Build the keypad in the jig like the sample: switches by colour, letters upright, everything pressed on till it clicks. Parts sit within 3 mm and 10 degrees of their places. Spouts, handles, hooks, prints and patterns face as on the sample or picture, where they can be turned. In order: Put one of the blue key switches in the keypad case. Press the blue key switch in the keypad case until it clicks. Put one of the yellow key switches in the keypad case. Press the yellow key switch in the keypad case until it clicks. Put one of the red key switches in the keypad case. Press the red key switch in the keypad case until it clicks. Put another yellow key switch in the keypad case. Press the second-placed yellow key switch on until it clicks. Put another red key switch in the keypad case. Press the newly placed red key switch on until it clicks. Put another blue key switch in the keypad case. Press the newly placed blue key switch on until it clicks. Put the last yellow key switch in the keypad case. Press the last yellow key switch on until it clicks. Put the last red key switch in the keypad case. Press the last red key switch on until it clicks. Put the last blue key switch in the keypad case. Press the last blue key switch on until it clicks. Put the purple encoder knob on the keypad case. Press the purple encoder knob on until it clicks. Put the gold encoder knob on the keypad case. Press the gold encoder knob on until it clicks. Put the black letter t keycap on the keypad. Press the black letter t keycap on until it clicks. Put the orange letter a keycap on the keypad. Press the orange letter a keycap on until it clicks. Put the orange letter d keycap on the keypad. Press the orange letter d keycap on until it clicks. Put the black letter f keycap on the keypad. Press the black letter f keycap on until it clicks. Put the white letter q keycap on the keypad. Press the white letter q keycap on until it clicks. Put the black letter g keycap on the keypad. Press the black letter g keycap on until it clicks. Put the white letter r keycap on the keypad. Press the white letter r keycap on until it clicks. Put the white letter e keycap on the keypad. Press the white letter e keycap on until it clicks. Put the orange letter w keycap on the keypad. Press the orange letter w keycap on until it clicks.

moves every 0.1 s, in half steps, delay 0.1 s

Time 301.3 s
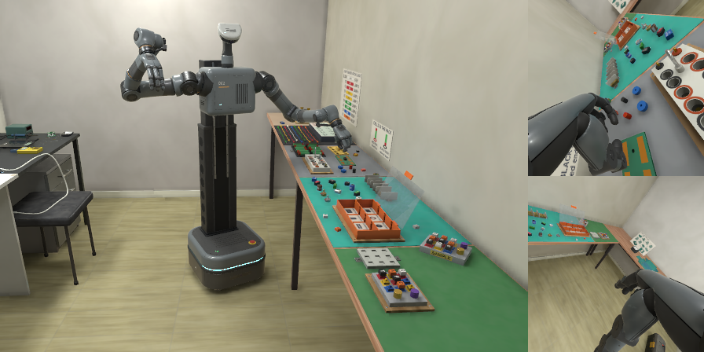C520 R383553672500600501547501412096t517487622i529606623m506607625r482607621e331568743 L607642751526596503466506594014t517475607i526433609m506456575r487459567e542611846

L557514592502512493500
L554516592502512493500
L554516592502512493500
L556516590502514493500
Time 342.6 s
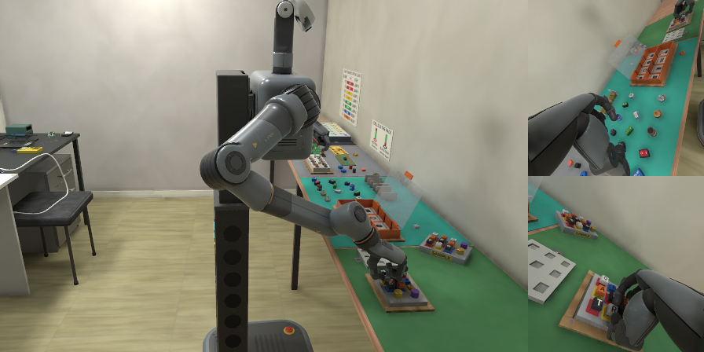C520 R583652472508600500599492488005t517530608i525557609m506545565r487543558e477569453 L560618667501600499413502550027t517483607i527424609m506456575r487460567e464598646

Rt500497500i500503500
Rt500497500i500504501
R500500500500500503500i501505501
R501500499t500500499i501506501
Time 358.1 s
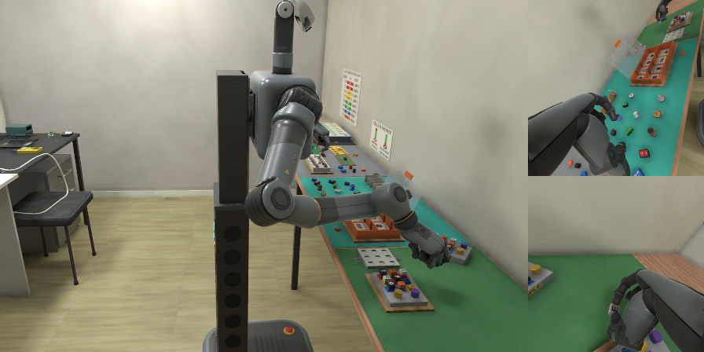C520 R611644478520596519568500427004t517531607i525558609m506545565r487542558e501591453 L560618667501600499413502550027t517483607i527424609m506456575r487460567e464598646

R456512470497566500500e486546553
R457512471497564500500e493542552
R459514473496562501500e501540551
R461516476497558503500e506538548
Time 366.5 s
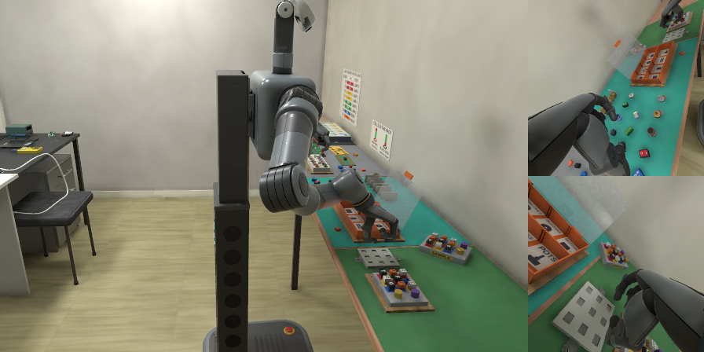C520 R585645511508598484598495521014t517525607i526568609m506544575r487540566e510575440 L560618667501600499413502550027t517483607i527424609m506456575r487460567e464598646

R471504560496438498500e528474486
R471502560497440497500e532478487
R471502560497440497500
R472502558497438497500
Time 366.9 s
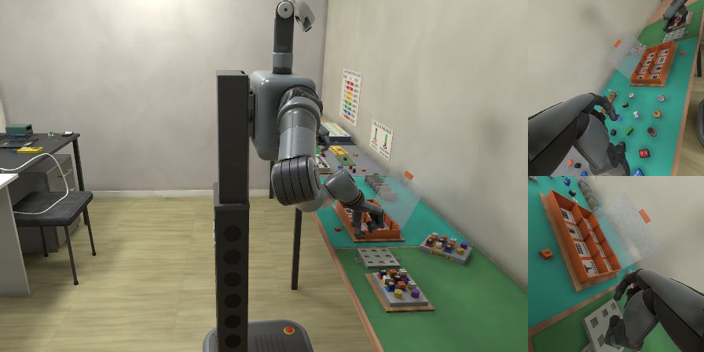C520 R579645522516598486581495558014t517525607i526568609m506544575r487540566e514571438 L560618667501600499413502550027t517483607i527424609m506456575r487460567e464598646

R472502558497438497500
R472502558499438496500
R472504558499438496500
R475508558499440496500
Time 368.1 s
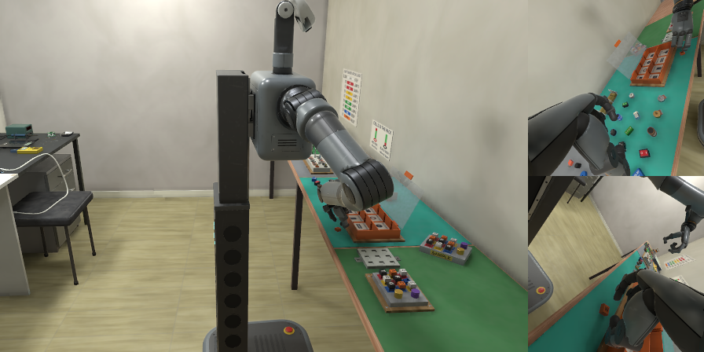C520 R565654558527595516469493595014t517525607i526568609m506544575r487540566e554575446 L560618667501600499413502550027t517483607i527424609m506456575r487460567e464598646

R500516506
R500508500
hold
R501500501
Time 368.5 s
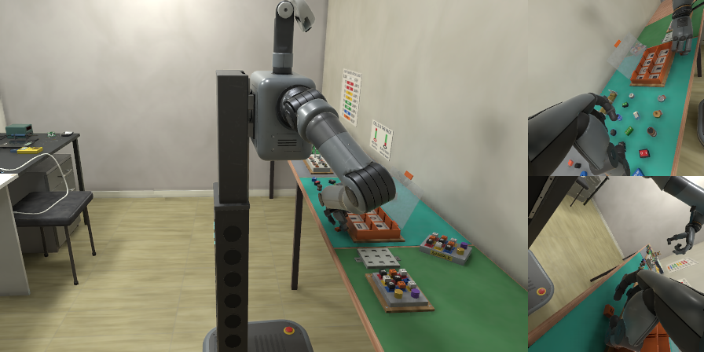C520 R565658559526595516467493594014t517525607i526568609m506544575r487540566e556577448 L560618667501600499413502550027t517483607i527424609m506456575r487460567e464598646

hold
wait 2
R500504500
R500510500
R500516500
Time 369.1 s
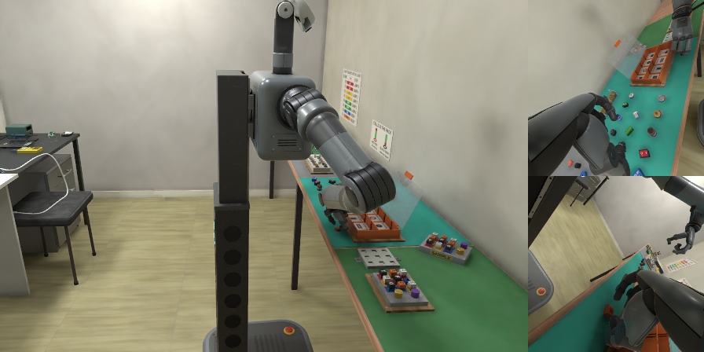C520 R565658559526595516467493594014t517525607i526568609m506544575r487540566e556578449 L560618667501600499413502550027t517483607i527424609m506456575r487460567e464598646

R500518500
R500516500
R500512500
R500510497
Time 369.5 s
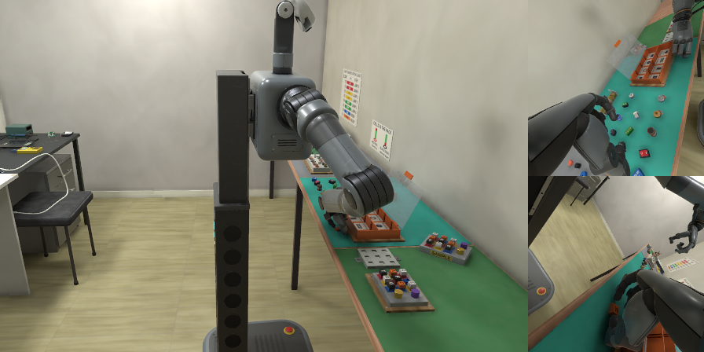C520 R565661560526595517467493594014t517525607i526567608m506544575r487540566e556580449 L560618667501600499413502550027t517483607i527424609m506456575r487460567e464598646

hold
hold
Rt501499501i500501502
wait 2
R499502496497502500500t501504501i500496501
R499496493t500504501
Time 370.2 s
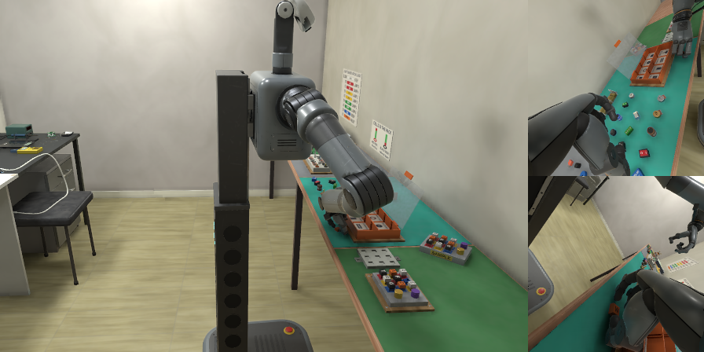C520 R565661560526595517467492594014t517525607i526567608m506544575r487540566e556580449 L560618667501600499413502550027t517483607i527424609m506456575r487460567e464598646

Rt500504500i500495500
Rt500503500i500495500
R500498500i500495500
Rt500502500i500495500
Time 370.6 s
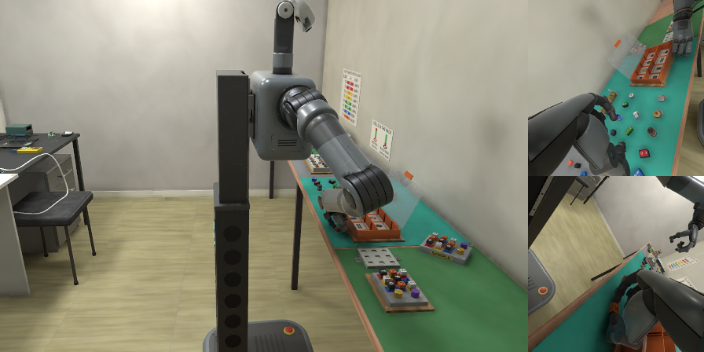C520 R565660559526595515468494594007t517529608i525562609m506544575r487540566e555579449 L560618667501600499413502550027t517483607i527424609m506456575r487460567e464598646

Rt500498500i500499500
Rt500500499i500499499m500500499r500500499
Rt501502498i500498498m500500497r500500497
hold
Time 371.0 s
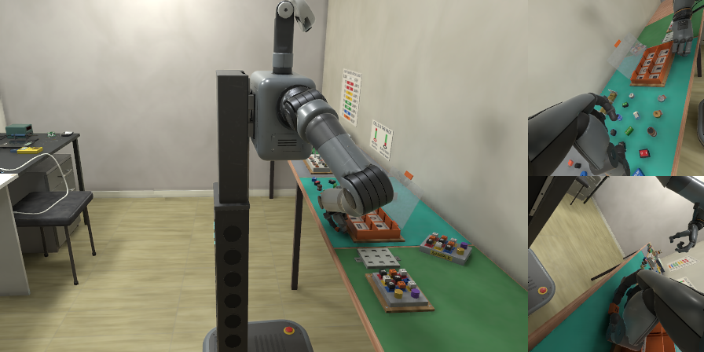C520 R565660559526595515468494594006t517529608i525559609m506544574r487540566e555579449 L560618667501600499413502550027t517483607i527424609m506456575r487460567e464598646

Rt500504499i500496499m500500497r500500497
Rm500500497r500500497
Rm500500497
R500500500500502500500i500496498m500500497r500500497
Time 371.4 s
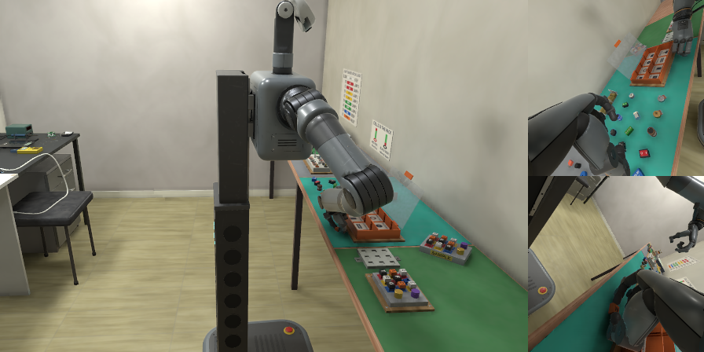C520 R565660559526595515468494594005t517530607i525558609m506544571r487541562e555579449 L560618667501600499413502550027t517483607i527424609m506456575r487460567e464598646

R500492500t501504499i500495498m500500497
R500482497500504500500m500500497r500501498
R503468486500512500500
R507458472500522500500
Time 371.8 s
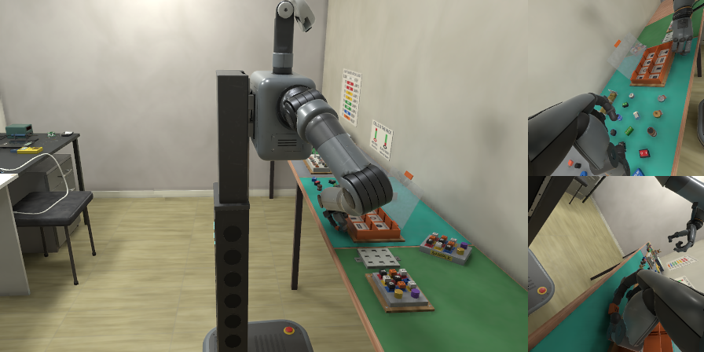C520 R565658558527595515470494595004t517530608i525558609m506544567r487541560e555579448 L560618667501600499413502550027t517483607i527424609m506456575r487460567e464598646

R509456457501534499500m500500499r500501499
R514460444501544499500
R521470432501552499500
R529478425501558499500e412464472
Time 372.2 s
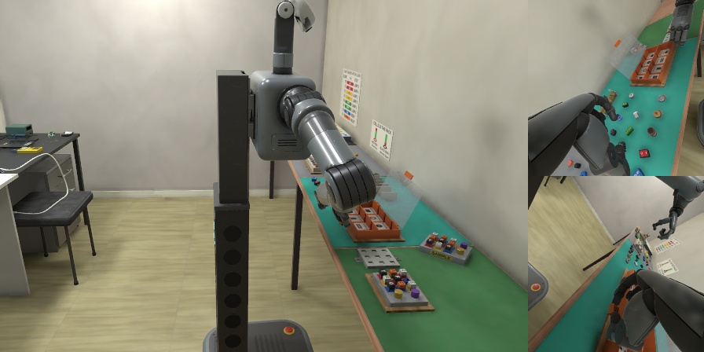C520 R568648548530595507498493600004t517530608i525558609m506544565r487542558e537571439 L560618667501600499413502550027t517483607i527424609m506456575r487460567e464598646

R532486419501562499500
R533490421499560499500
R532494425499554499500
R530496432499548499500
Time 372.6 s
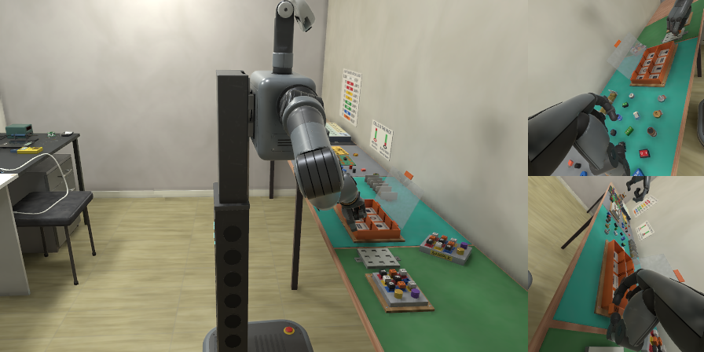C520 R574645532530595495536493593004t517530608i525558609m506544565r487542558e524565436 L560618667501600499413502550027t517483607i527424609m506456575r487460567e464598646

R527500437499542499500
R524502443497538500500
R522502444497536500500
R522502444497534500500e484492501
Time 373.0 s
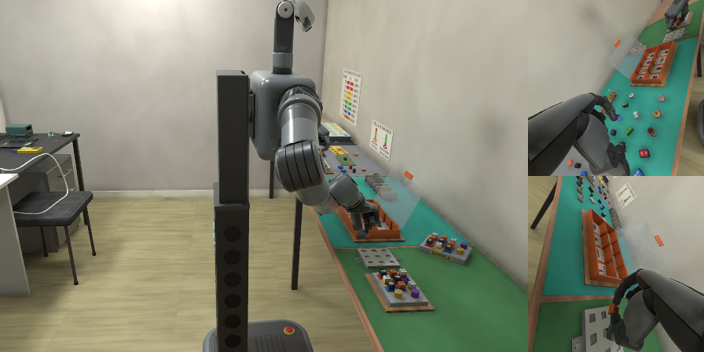C520 R580645518526595485564494577004t517530608i525558609m506544565r487542558e516562435 L560618667501600499413502550027t517483607i527424609m506456575r487460567e464598646

R521502446497534500500e489492500
R522502447497534500500
R522502447499534501500
R521502446499534501500
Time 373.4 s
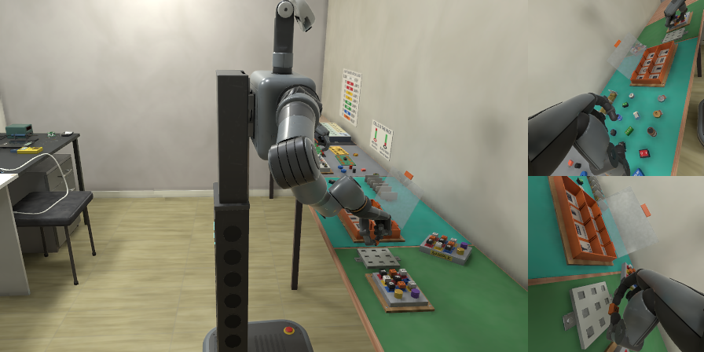C520 R584646506521595477582496558004t517530608i525558609m506544565r487542558e512560435 L560618667501600499413502550027t517483607i527424609m506456575r487460567e464598646

R521502446499532501500
R522502447499532501500
R524502446499534501500
R522500444499534501500e499506501
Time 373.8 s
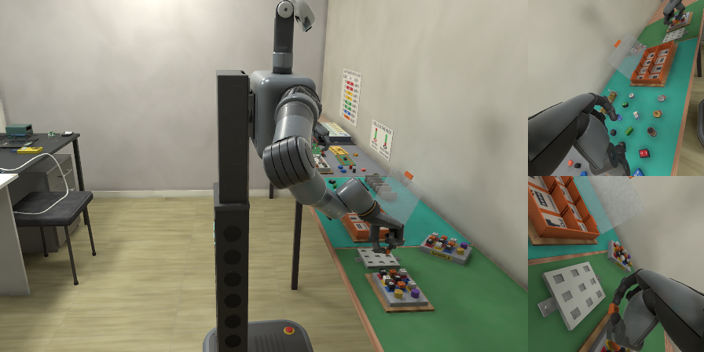C520 R590646493512595472595498532004t517530608i525558609m506544565r487542558e510561436 L560618667501600499413502550027t517483607i527424609m506456575r487460567e464598646

R521500446499534501500e503504500
R521502446499534501500
R522502447499532501500
R521504451499530501500
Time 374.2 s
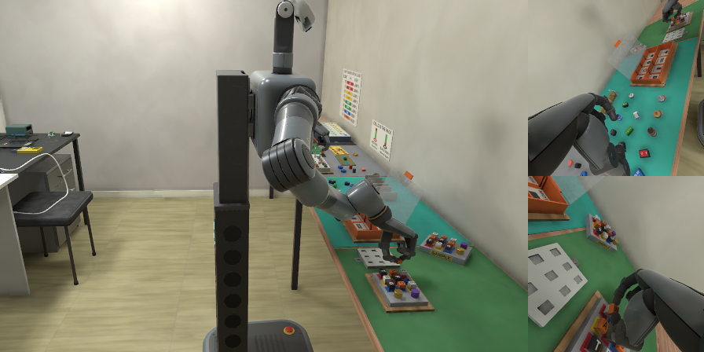C520 R594647482504595470599499510004t517530608i525558609m506544565r487542558e510562436 L560618667501600499413502550027t517483607i527424609m506456575r487460567e464598646

R516508464499522501500
R509512478499514501500
R503512489
R502510496
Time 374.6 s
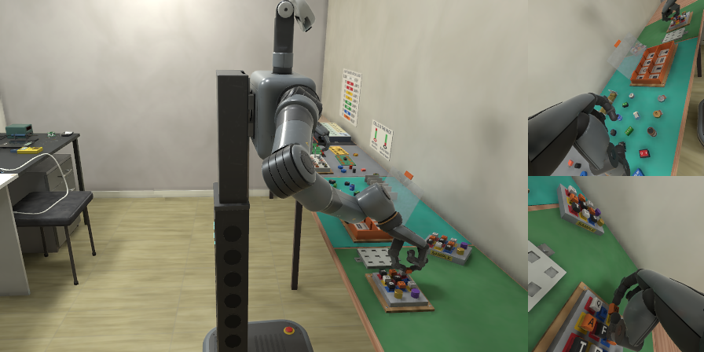C520 R597648474497595469600500493004t517530608i525558609m506544565r487542558e510566437 L560618667501600499413502550027t517483607i527424609m506456575r487460567e464598646

hold
hold
hold
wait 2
R499504499500504500500
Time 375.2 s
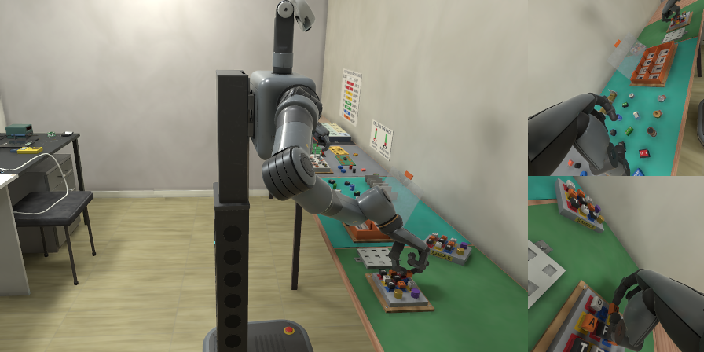C520 R597650473497595469600500493004t517530608i525558609m506544565r487542558e510567437 L560618667501600499413502550027t517483607i527424609m506456575r487460567e464598646

R500508497500508500500
R501512499500508500500
R501514499500506500500
R500512500500504500500
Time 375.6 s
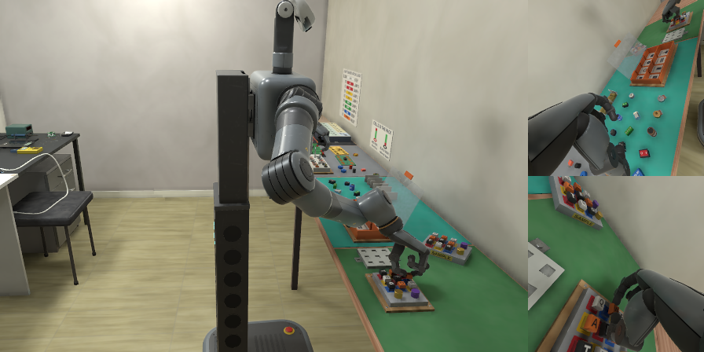C520 R597652473496595469599500488004t517530608i525558609m506544565r487542558e510569438 L560618667501600499413502550027t517483607i527424609m506456575r487460567e464598646

R500508500
hold
hold
hold
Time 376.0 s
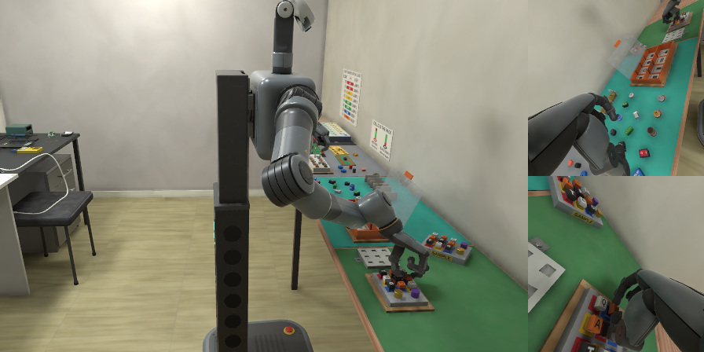C520 R597653473496595469599500487004t516530608i525557609m506544565r487542558e510571439 L560618667501600499413502550027t517483607i527424609m506456575r487460567e464598646

hold
hold
Rt501502500i500498499
R500502497t500499500i500499500
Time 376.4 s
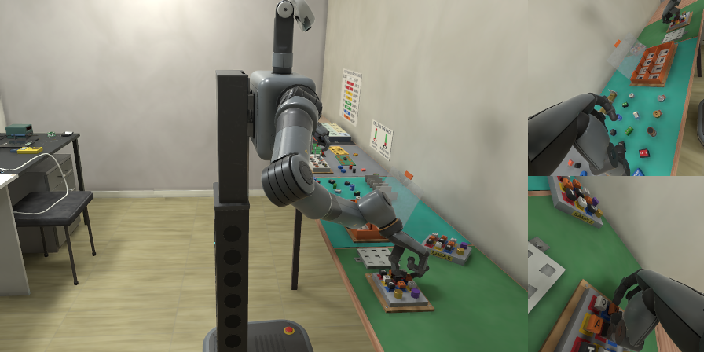C520 R597653473496595469599500487004t516530608i525557609m506544565r487542558e510571439 L560618667501600499413502550027t517483607i527424609m506456575r487460567e464598646

Ri500501500e503494497
R499502499t500498500i500502500
Rt500497500i500503500
Rt500496500i500503500
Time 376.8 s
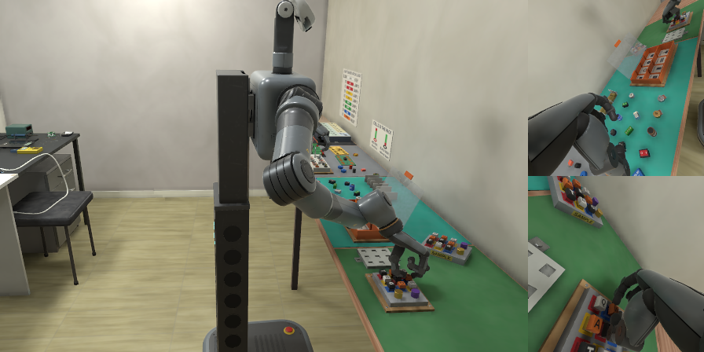C520 R597653473495595469599500487006t516529607i525559609m506544565r487542558e511570438 L560618667501600499413502550027t517483607i527424609m506456575r487460567e464598646

Rt500495501i500503500
R500502500500500503500
R500500500t500496501
R499496499501500504500
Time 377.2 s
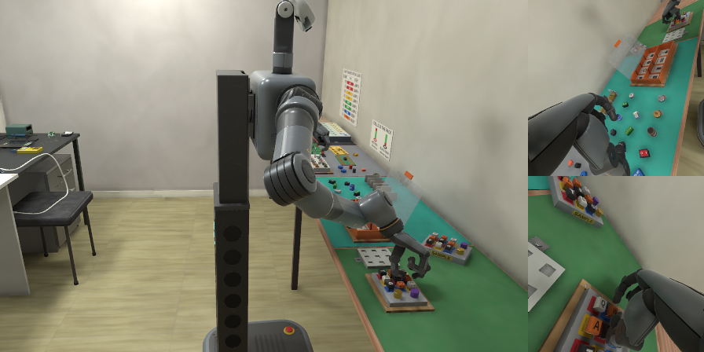C520 R597653473494595469599502487011t516526607i525562609m506544565r487542558e512570438 L560618667501600499413502550027t517483607i527424609m506456575r487460567e464598646

R500490497510502505500
R500486497517502506500t500499501m500500501
R500490500513502505500t500503500i500502500m500499505r500499504
R500496500t501505500m500500506r500498506
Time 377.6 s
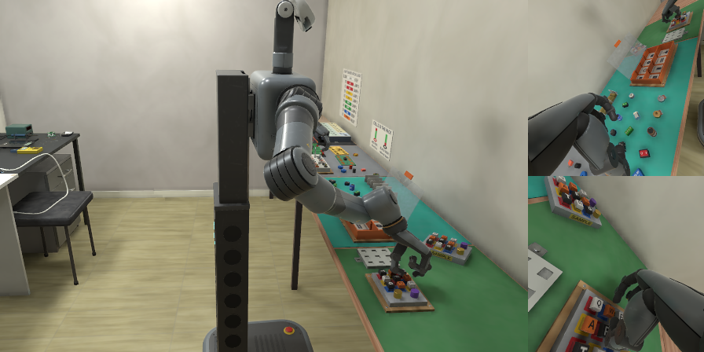C520 R597651473490597476599507486013t516523608i525562609m506544566r487542558e511567437 L560618667501600499413502550027t517483607i527424609m506456575r487460567e464598646

Rm500500506r500498506
Rm500500505r500499504
R497500500503500500500r500500503
R477498499511500503500m500500502
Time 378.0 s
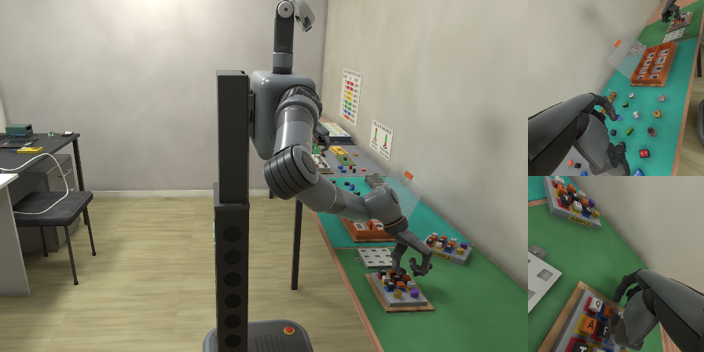C520 R597651473490597477599507485009t517528608i525564609m506543573r487540565e511566437 L560618667501600499413502550027t517483607i527424609m506456575r487460567e464598646

R456496497518500508500
R456496497522502509500e472446493
R470502497524504508500
R487508498518502508500
